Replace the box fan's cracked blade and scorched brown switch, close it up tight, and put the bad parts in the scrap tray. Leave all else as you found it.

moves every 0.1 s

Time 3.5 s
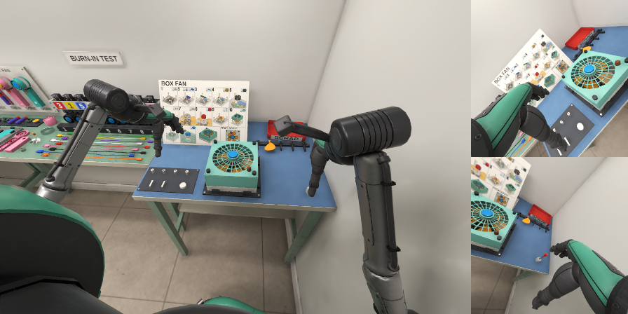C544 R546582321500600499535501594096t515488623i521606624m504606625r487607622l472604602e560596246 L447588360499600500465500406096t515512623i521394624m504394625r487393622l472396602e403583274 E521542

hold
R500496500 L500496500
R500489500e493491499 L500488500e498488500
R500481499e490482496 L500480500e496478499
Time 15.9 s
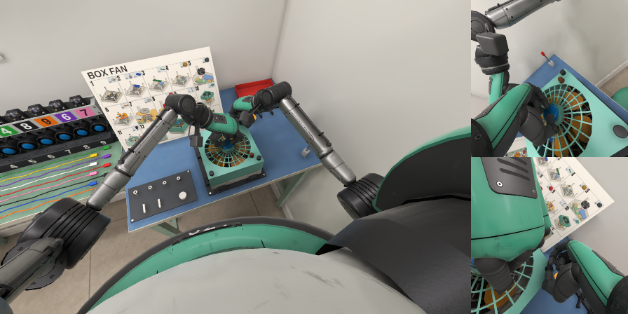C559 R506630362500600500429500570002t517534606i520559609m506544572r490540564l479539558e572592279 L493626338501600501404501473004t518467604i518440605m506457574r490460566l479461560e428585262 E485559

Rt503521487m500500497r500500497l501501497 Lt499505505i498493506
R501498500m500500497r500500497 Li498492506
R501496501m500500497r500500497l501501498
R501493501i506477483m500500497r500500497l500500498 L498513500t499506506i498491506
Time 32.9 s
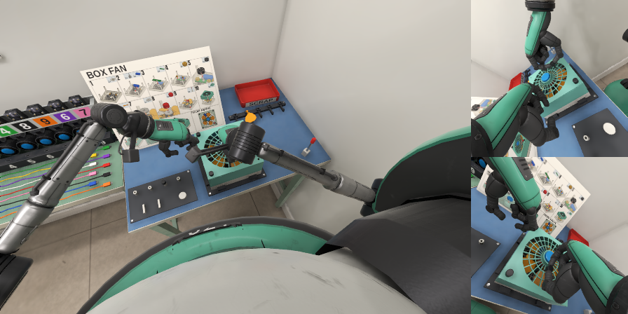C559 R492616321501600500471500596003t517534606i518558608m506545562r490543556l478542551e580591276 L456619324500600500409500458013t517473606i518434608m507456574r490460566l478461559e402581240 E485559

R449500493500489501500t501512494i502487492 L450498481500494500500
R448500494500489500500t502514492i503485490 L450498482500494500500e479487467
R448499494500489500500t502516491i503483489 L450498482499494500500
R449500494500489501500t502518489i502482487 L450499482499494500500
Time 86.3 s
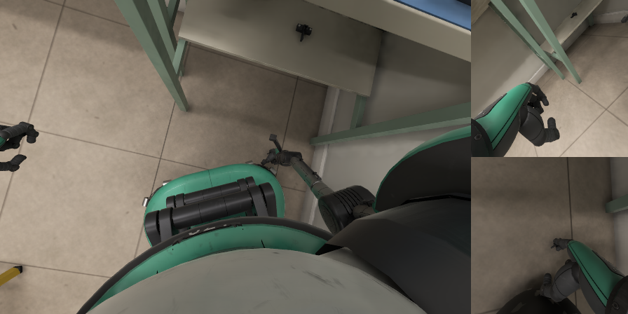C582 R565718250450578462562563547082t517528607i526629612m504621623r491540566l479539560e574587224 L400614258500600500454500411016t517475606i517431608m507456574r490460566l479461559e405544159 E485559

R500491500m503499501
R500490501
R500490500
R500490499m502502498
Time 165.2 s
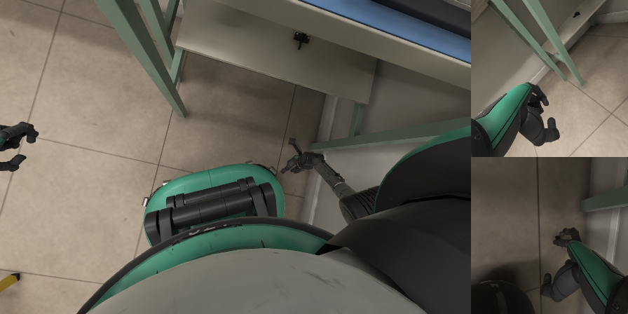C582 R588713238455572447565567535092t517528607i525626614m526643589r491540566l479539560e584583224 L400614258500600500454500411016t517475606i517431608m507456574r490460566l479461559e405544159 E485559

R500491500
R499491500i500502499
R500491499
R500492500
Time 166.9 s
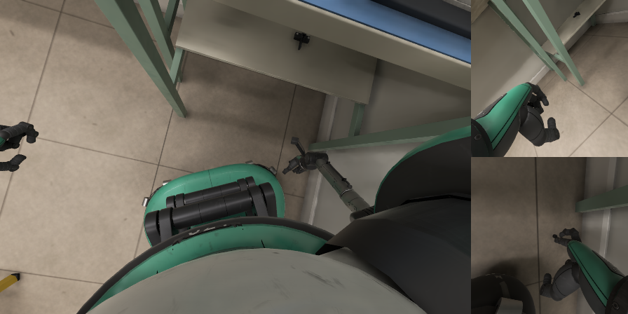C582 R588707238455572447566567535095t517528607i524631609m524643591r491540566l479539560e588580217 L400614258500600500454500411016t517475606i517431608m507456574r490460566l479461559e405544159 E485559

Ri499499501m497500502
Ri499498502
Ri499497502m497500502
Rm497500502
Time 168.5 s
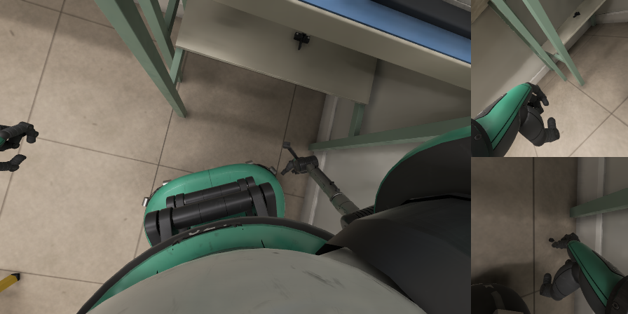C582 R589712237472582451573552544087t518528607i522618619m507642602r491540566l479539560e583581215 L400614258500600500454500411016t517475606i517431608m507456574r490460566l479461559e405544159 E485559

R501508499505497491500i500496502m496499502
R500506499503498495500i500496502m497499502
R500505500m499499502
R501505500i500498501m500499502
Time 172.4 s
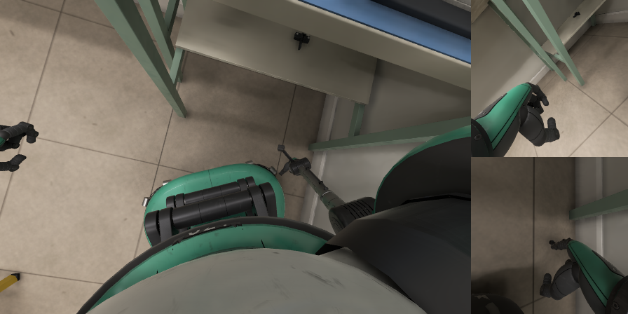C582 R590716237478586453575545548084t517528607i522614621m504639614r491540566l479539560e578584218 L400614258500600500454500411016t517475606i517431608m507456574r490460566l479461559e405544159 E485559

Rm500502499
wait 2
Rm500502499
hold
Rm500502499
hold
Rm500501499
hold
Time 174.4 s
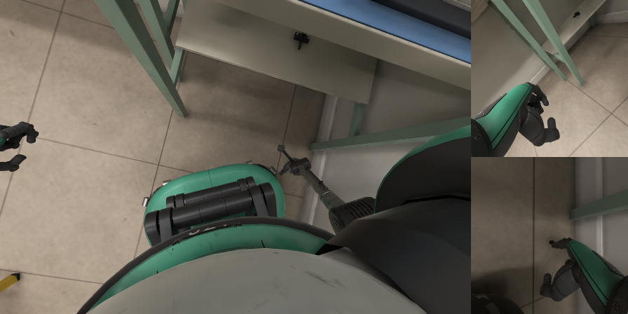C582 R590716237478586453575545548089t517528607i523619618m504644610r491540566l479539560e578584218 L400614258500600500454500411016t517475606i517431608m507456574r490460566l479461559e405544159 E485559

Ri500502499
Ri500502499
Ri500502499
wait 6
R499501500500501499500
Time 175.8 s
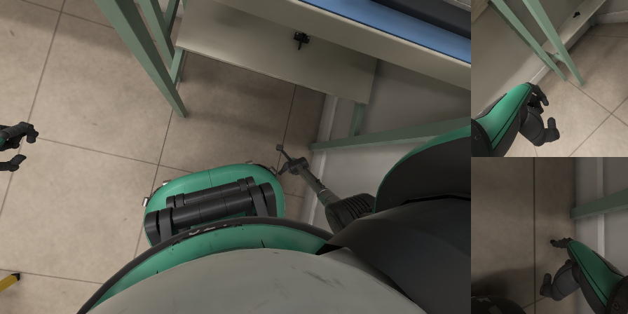C582 R589718237479586453576545546090t517528607i523621617m504644610r491540566l479539560e577585220 L400614258500600500454500411016t517475606i517431608m507456574r490460566l479461559e405544159 E485559

R500505500500501500500
R500505500
R500505500
R500505500
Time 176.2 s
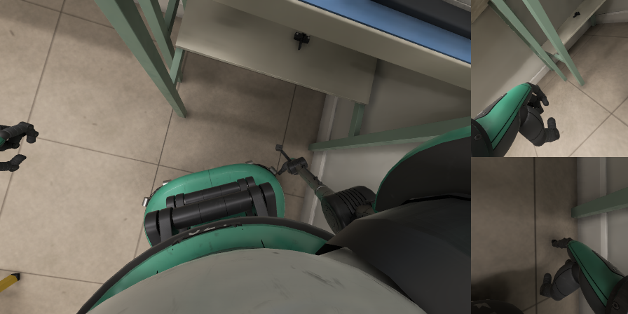C582 R589720237478585453577545546090t518528607i523621617m504644610r491540566l479539560e575586224 L400614258500600500454500411016t517475606i517431608m507456574r490460566l479461559e405544159 E485559

R500505500
R500504500
R500503500
R500502500
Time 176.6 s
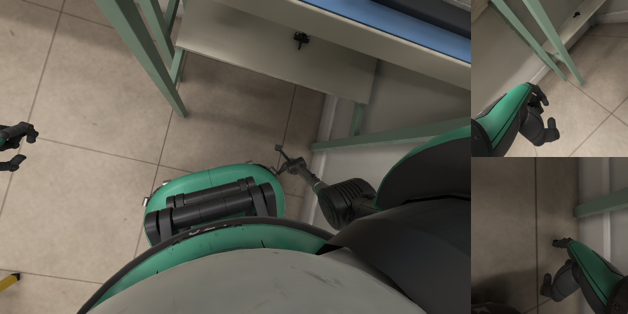C582 R589722237478585453577545546090t517528607i523621617m504644610r491540566l479539560e573587228 L400614258500600500454500411016t517475606i517431608m507456574r490460566l479461559e405544159 E485559

R500502500
R500502500
R500503500
hold
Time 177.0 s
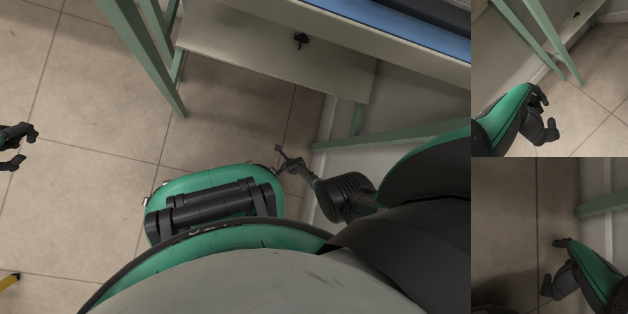C582 R589723237478585453577545546090t517528607i523621617m504644610r491540566l479539560e572588232 L400614258500600500454500411016t517475606i517431608m507456574r490460566l479461559e405544159 E485559

R500502500
hold
hold
hold
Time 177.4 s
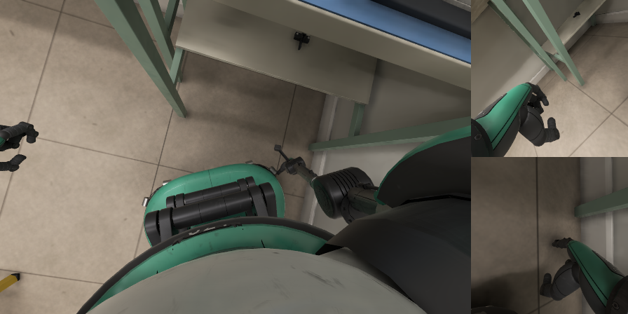C582 R589724237478585453576545546090t518528607i523621617m504644610r491540566l479539560e571588234 L400614258500600500454500411016t517475606i517431608m507456574r490460566l479461559e405544159 E485559

hold
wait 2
Ri501502499
hold
hold
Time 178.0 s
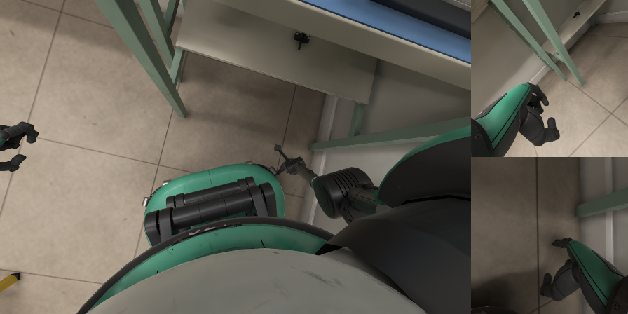C582 R589724237478585453577545546091t517528607i524622616m504644610r491540566l479539560e571588234 L400614258500600500454500411016t517475606i517431608m507456574r490460566l479461559e405544159 E485559

Ri500502499
hold
Ri500502499
hold
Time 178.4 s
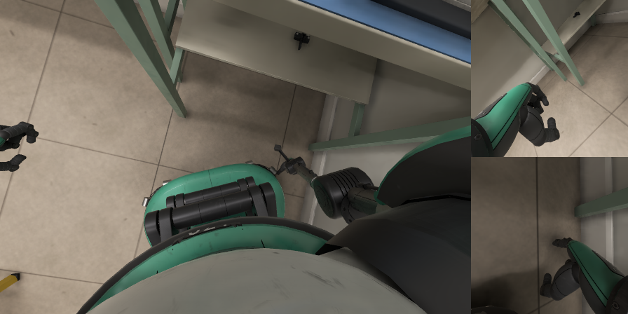C582 R589724237478585453577545546091t517528607i524624615m504644610r491540566l479539560e571588234 L400614258500600500454500411016t517475606i517431608m507456574r490460566l479461559e405544159 E485559

Ri500502499
Rm500500501
Ri499502499m501499502
Rm501498502
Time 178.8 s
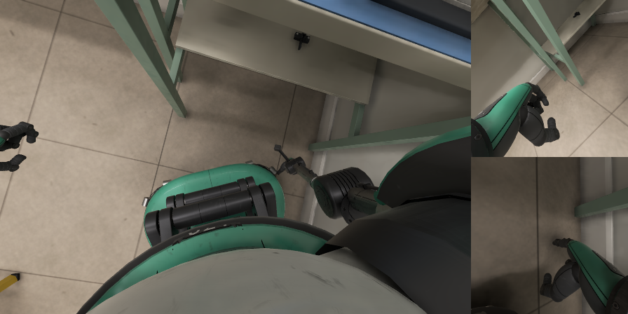C582 R589724237478585453577545546092t518528607i524624615m504645611r491540566l479539560e571588234 L400614258500600500454500411016t517475606i517431608m507456574r490460566l479461559e405544159 E485559

Ri498502499
Rm502501499
Rm502502498
Rm503502498
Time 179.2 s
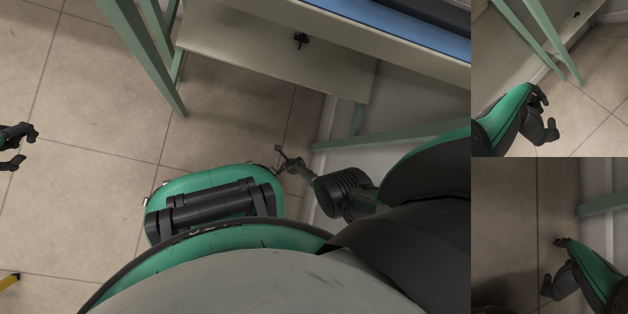C582 R589724237478585453577545546093t517528607i522624615m505646609r491540566l479539560e571588234 L400614258500600500454500411016t517475606i517431608m507456574r490460566l479461559e405544159 E485559

Rm502501498
R500499500i501502499m500500499
R500498500i502502499m498497502
Ri503502499m496496503
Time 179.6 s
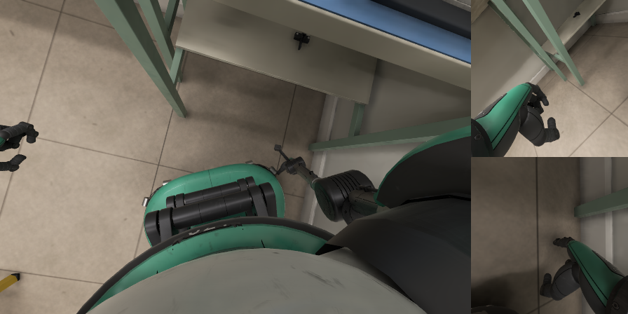C582 R589723237478585453577545546093t517528607i524625614m504646609r491540566l479539560e572588233 L400614258500600500454500411016t517475606i517431608m507456574r490460566l479461559e405544159 E485559

R501498500i503502499m496498502
R501497500i501502499m498498502
R500496500i499502499m501499502
R500497500m502500501
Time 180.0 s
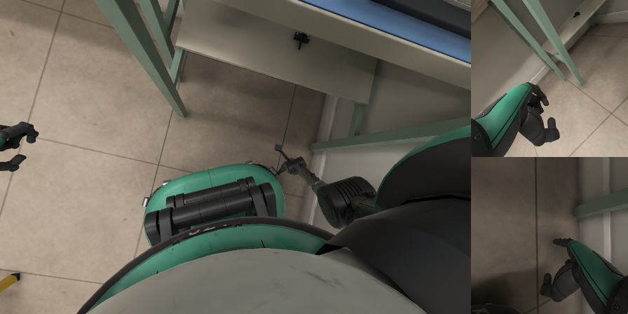C582 R589722237478586453577545546093t518528607i525627613m502643611r491540566l479539560e573588229 L400614258500600500454500411016t517475606i517431608m507456574r490460566l479461559e405544159 E485559

R500497500i499502499m502501500
R500497500
R500496500
Ri499500500m500500499
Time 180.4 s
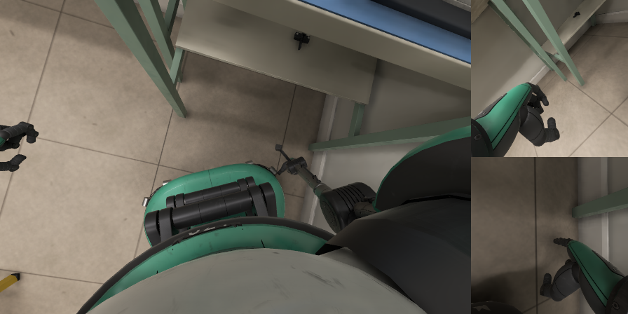C582 R589721237478585453577545546094t517528607i524629612m504644611r491540566l479539560e574587226 L400614258500600500454500411016t517475606i517431608m507456574r490460566l479461559e405544159 E485559

hold
hold
R500498500
R499496500
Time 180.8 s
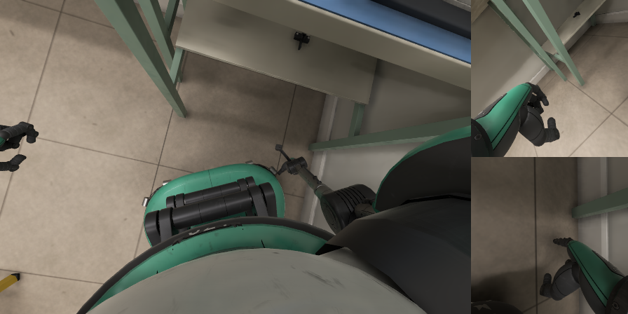C582 R589720237478586453577545546094t517528607i524628612m504644610r491540566l479539560e575587225 L400614258500600500454500411016t517475606i517431608m507456574r490460566l479461559e405544159 E485559

R500493500m500500501
R500492500
R500492499
R499492500e509495489
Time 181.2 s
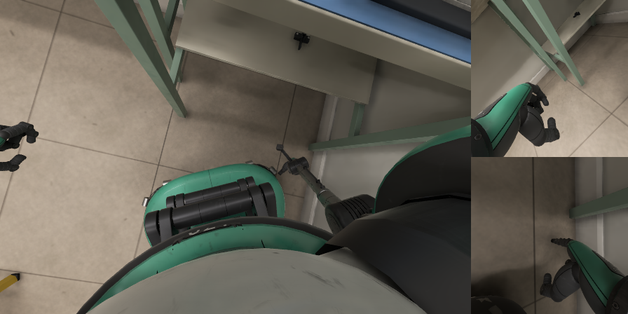C582 R589717237478586453577545546094t518528607i524628612m504644611r491540566l479539560e576585220 L400614258500600500454500411016t517475606i517431608m507456574r490460566l479461559e405544159 E485559

R500491500m500500499e509494489
R500491500
R500494500m501500500
R500497499
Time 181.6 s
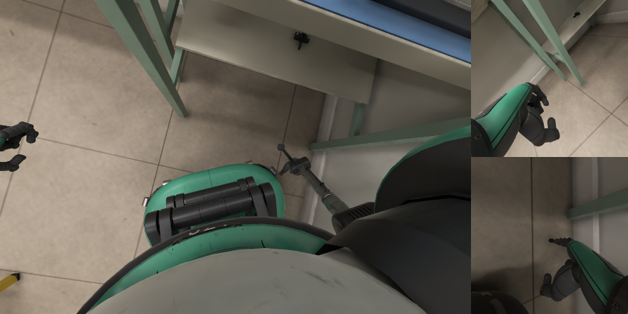C582 R589714237478586453577545546094t517528607i524628612m504644610r491540566l479539560e579583216 L400614258500600500454500411016t517475606i517431608m507456574r490460566l479461559e405544159 E485559

R500497500
hold
R500499500
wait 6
Ri499497502m499497502
hold
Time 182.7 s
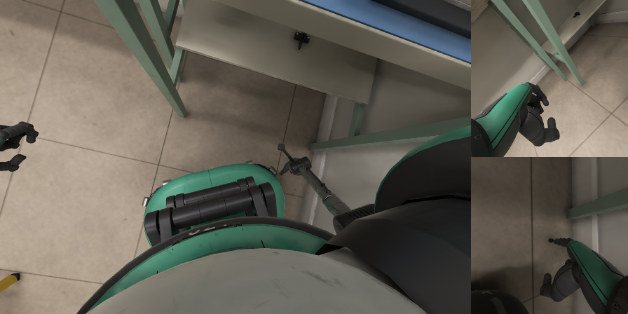C582 R589713237478586453577545546093t517528607i523628612m505643611r491540566l479539560e580583215 L400614258500600500454500411016t517475606i517431608m507456574r490460566l479461559e405544159 E485559

hold
Ri500498502m500498501
hold
Ri500497502
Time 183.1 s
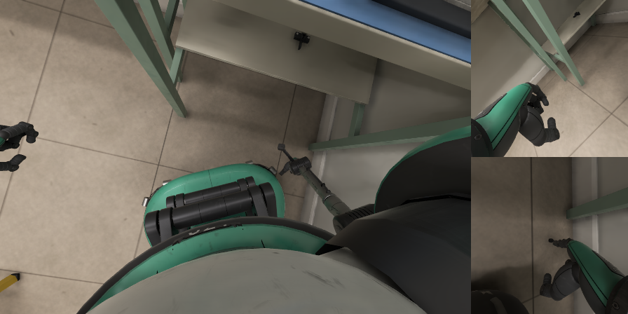C582 R589713237478586453577545546089t517528607i523623616m504640613r491540566l479539560e580583215 L400614258500600500454500411016t517475606i517431608m507456574r490460566l479461559e405544159 E485559

Ri500495503
Ri500495503
Ri500495503
Ri500495503
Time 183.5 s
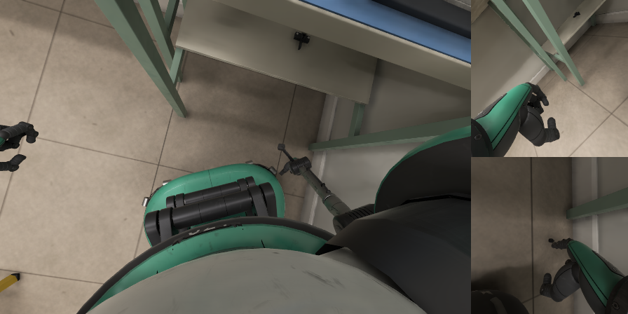C582 R589713237478586453577545546085t518528607i522616620m504640614r491540566l479539560e580583215 L400614258500600500454500411016t517475606i517431608m507456574r490460566l479461559e405544159 E485559

hold
hold
hold
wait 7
R501500501500499500500
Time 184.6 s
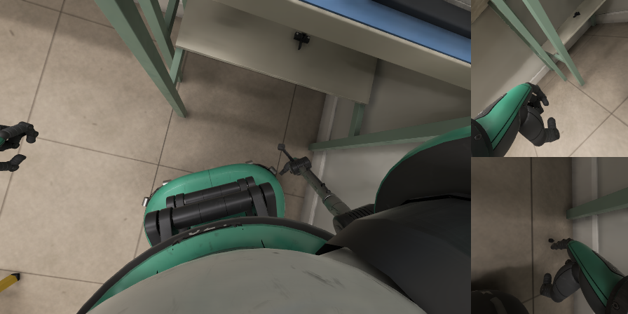C582 R589713237478586453577545546084t518528607i522613621m504640614r491540566l479539560e580583215 L400614258500600500454500411016t517475606i517431608m507456574r490460566l479461559e405544159 E485559

R503501501501498501500
R505502502501498501500
R505502501
R505502502501498500500
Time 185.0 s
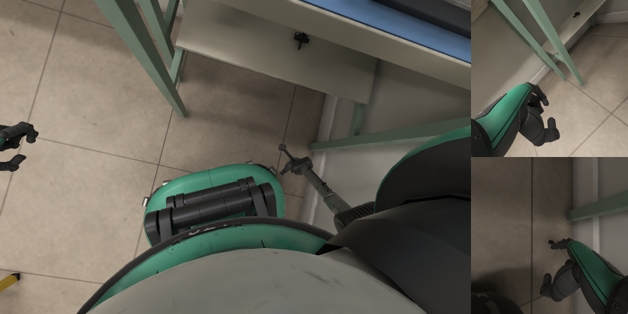C582 R591714238478586453575545548084t517528607i522613621m504640614r491540566l479539560e580583216 L400614258500600500454500411016t517475606i517431608m507456574r490460566l479461559e405544159 E485559

R504502502501498501500
R503503501
R501505501
R500506500
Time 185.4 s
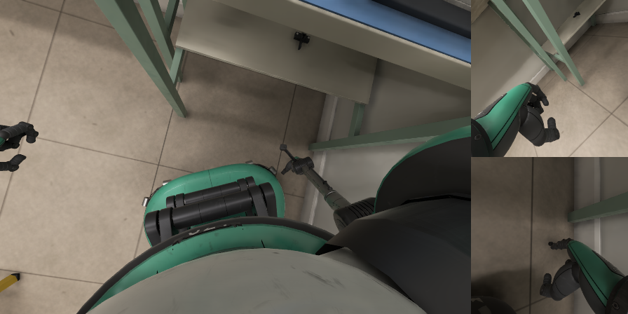C582 R592716238478586454574545550084t517528607i522613621m504640614r491540566l479539560e580584219 L400614258500600500454500411016t517475606i517431608m507456574r490460566l479461559e405544159 E485559

R500505500
hold
hold
hold
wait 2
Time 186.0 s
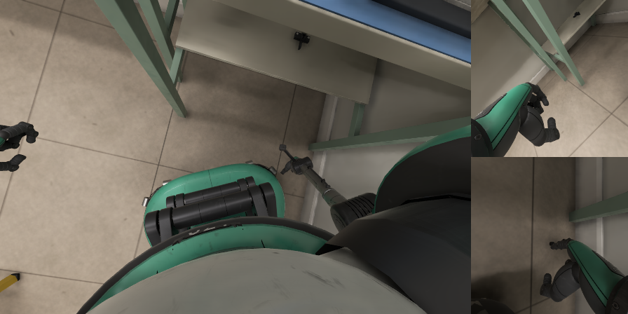C582 R592717238478586453574545550084t517528607i522613621m504640614r491540566l479539560e579584220 L400614258500600500454500411016t517475606i517431608m507456574r490460566l479461559e405544159 E485559

R500503500
R500505500
R500506500
R501506499500500499500
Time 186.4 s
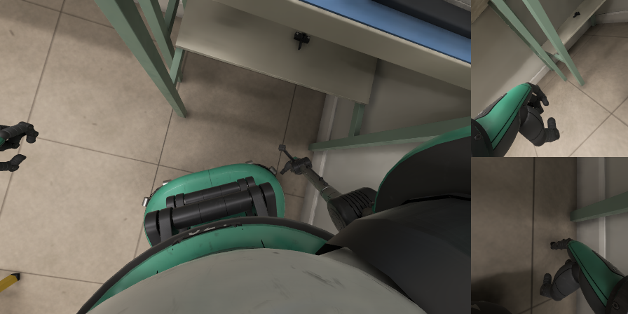C582 R592719238478586453574545550084t517528607i522613621m504640614r491540566l479539560e578585223 L400614258500600500454500411016t517475606i517431608m507456574r490460566l479461559e405544159 E485559

R501507500
R500506500
R500504500
R500502500
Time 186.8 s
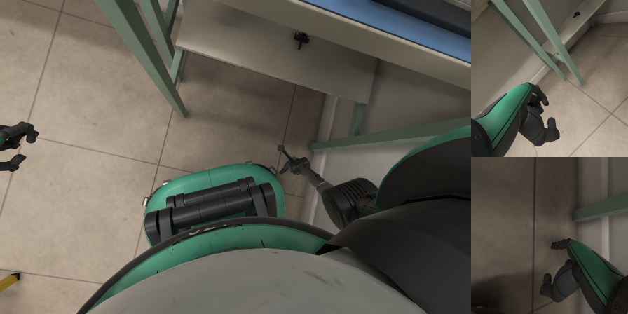C582 R592721238479586453574545550084t518528607i522613621m504640614r491540566l479539560e576587228 L400614258500600500454500411016t517475606i517431608m507456574r490460566l479461559e405544159 E485559

R500502500
R500502501
R501502500
R500502500
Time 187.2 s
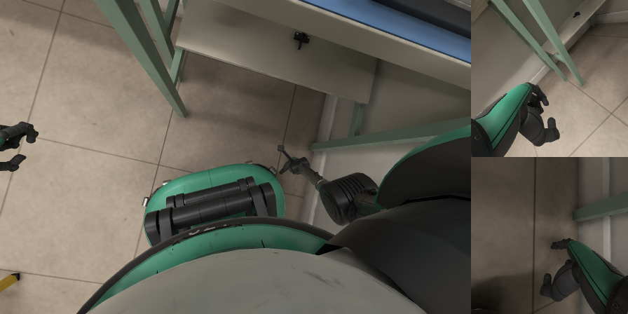C582 R592722238479586454574545550084t517528607i522613621m504640614r491540566l479539560e575587231 L400614258500600500454500411016t517475606i517431608m507456574r490460566l479461559e405544159 E485559

R500502500
R500502499
R500502500
R500502500
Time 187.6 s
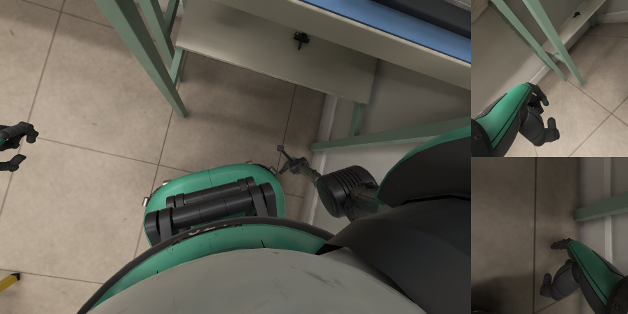C582 R592723238479586453574545550084t518528607i522613621m504640614r491540566l479539560e573588235 L400614258500600500454500411016t517475606i517431608m507456574r490460566l479461559e405544159 E485559

hold
hold
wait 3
Ri500504498
hold
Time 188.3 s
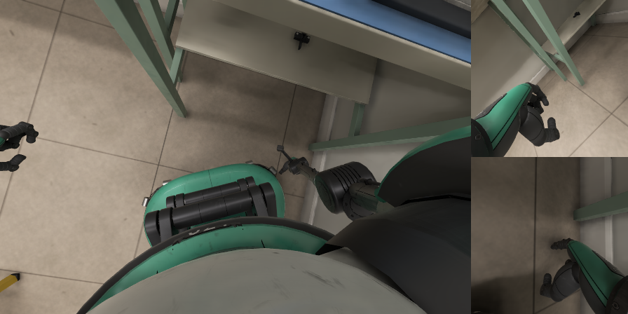C582 R592724238479586453574545550084t517528607i522614621m504640614r491540566l479539560e572588237 L400614258500600500454500411016t517475606i517431608m507456574r490460566l479461559e405544159 E485559

Ri500504498
Ri500503498
Ri500503499
hold
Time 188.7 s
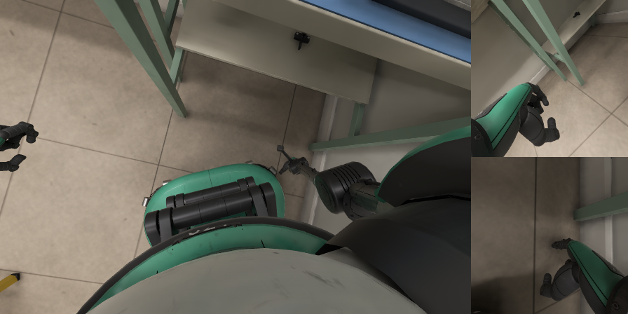C582 R592724238479586453574545550086t517528607i523618619m504640613r491540566l479539560e572588237 L400614258500600500454500411016t517475606i517431608m507456574r490460566l479461559e405544159 E485559

hold
Ri500503499m501499501
Ri500501500m501499502
Ri500501500m501498502
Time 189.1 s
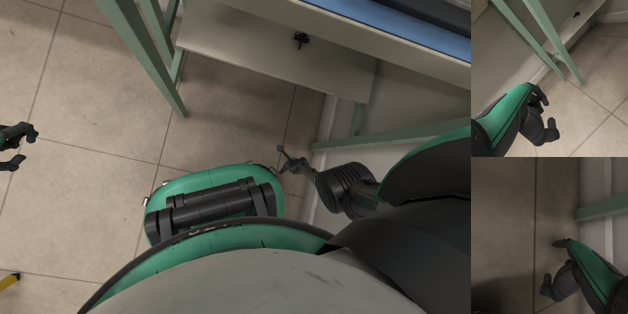C582 R592724238479586453574545550087t518528607i523620618m504641613r491540566l479539560e572588237 L400614258500600500454500411016t517475606i517431608m507456574r490460566l479461559e405544159 E485559

Ri499502499m502497502
Rm502498501
Ri498502499
Rm503499500
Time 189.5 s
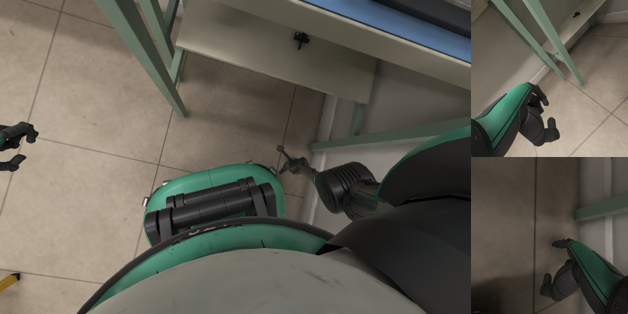C582 R592724238479586453574545550087t517528607i523619618m504640614r491540566l479539560e572588237 L400614258500600500454500411016t517475606i517431608m507456574r490460566l479461559e405544159 E485559

Ri497502499m503499500
hold
Rm501498502
hold
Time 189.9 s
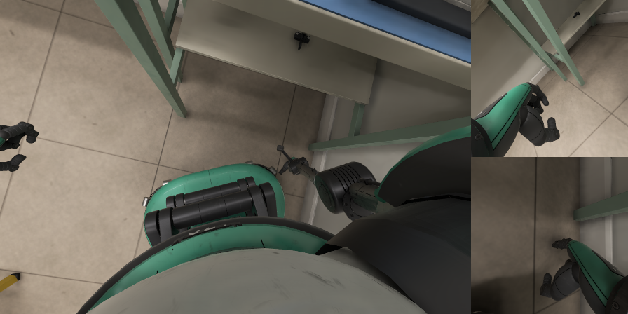C582 R592724238479586453574545550087t517528607i521619618m505641612r491540566l479539560e572588237 L400614258500600500454500411016t517475606i517431608m507456574r490460566l479461559e405544159 E485559

Ri500502499m500498502
Ri501502499m499497502
Ri503502499m499497503
Rm499497503
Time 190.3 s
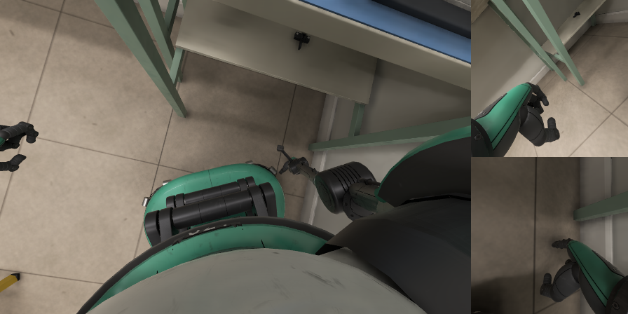C582 R592724238479586453574545550087t518528607i523619618m503639614r491540566l479539560e572588237 L400614258500600500454500411016t517475606i517431608m507456574r490460566l479461559e405544159 E485559

Ri502502499m501498502
R500500500i499502499m502500500
Ri497502499m503502498
Ri497502499m504502498
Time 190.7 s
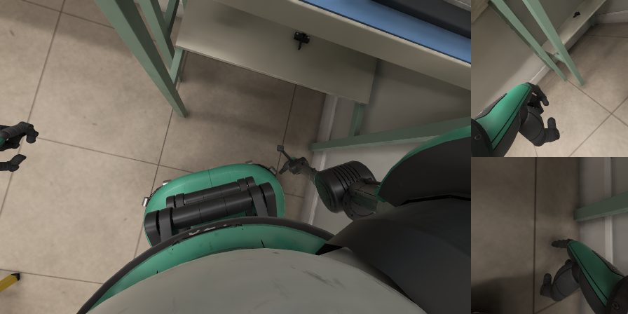C582 R592724238479586453574545550088t517528607i524620617m504640614r491540566l479539560e572588238 L400614258500600500454500411016t517475606i517431608m507456574r490460566l479461559e405544159 E485559

Ri497502499m504502498
Ri497502499
Rm501499500
Rm499497503
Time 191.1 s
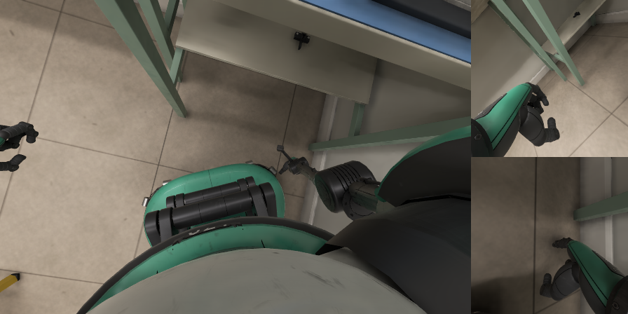C582 R592724238479586453574545550089t517528607i521620617m506643611r491540566l479539560e572588238 L400614258500600500454500411016t517475606i517431608m507456574r490460566l479461559e405544159 E485559

Ri500502499m497495504
Ri501502499m496495504
Ri503502499m498495504
Rm501496503
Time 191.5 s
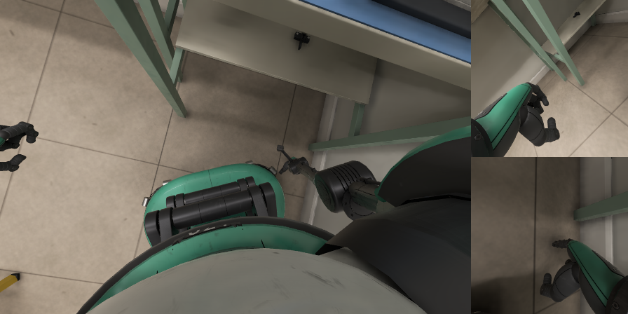C582 R592724238479586453574545550087t518528607i523621617m501639614r491540566l479539560e572588238 L400614258500600500454500411016t517475606i517431608m507456574r490460566l479461559e405544159 E485559

Ri502502499m504497502
Ri499502499m504501499
Ri497502499m504502498
Rm504502498
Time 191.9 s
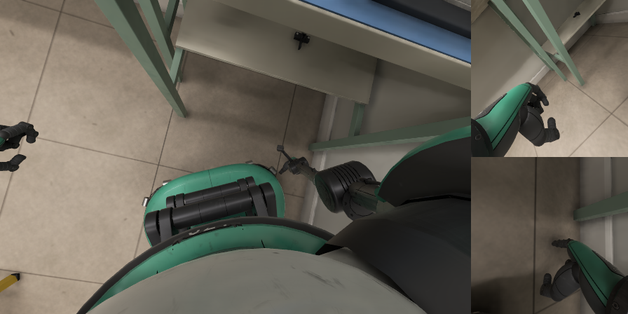C582 R592724238479586453574545550088t517528607i525622617m504640614r491540566l479539560e572588238 L400614258500600500454500411016t517475606i517431608m507456574r490460566l479461559e405544159 E485559

Ri497501499m504501498
Ri497500500m503500500
Ri497499501m502497502
Ri497499501m501498502
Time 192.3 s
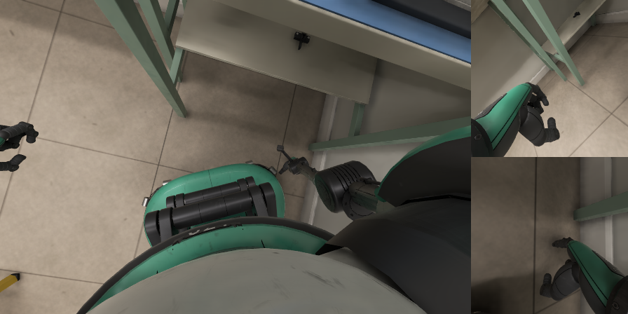C582 R592724238479586453574545550088t517528607i522620618m505642611r491540566l479539560e572588238 L400614258500600500454500411016t517475606i517431608m507456574r490460566l479461559e405544159 E485559

Rm499498502
Ri500501499m498498502
Ri502502499m497498502
Ri503502499m498498502
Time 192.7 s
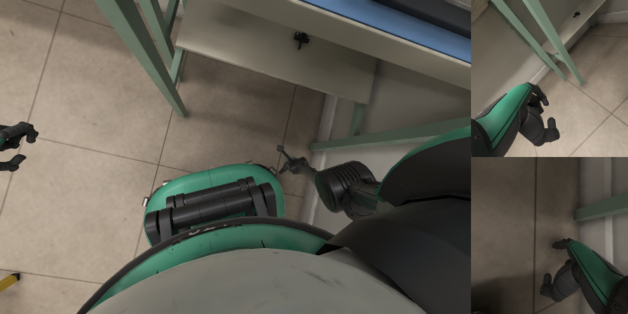C582 R592724238479586453574545550086t518528607i521617619m503640614r491540566l479539560e572588238 L400614258500600500454500411016t517475606i517431608m507456574r490460566l479461559e405544159 E485559

Ri502502499m500499501
Ri500502499m501500500
hold
Ri499502499m502500500
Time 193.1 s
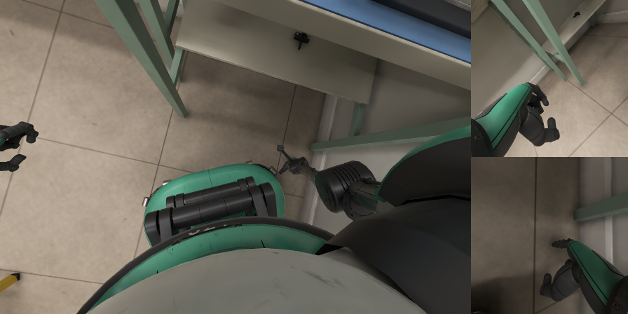C582 R592724238479586453574545550087t517528607i523620618m503640614r491540566l479539560e572588238 L400614258500600500454500411016t517475606i517431608m507456574r490460566l479461559e405544159 E485559

Ri499502499m503500500
Rm504500500
Ri498502499m504500500
Rm503499500
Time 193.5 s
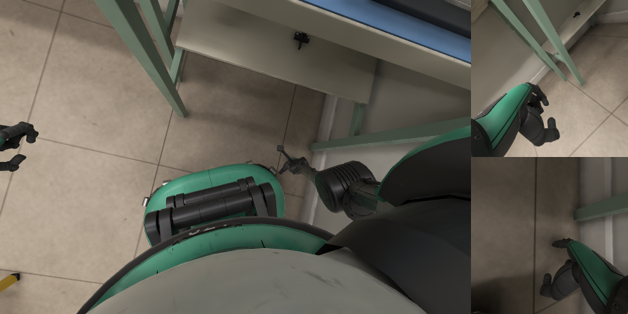C582 R592724238479586453574545550088t517528607i523620618m505641613r491540566l479539560e572588238 L400614258500600500454500411016t517475606i517431608m507456574r490460566l479461559e405544159 E485559

Ri497502499m501499501
Rm500497502
Rm499495504
Ri499502499m498495504
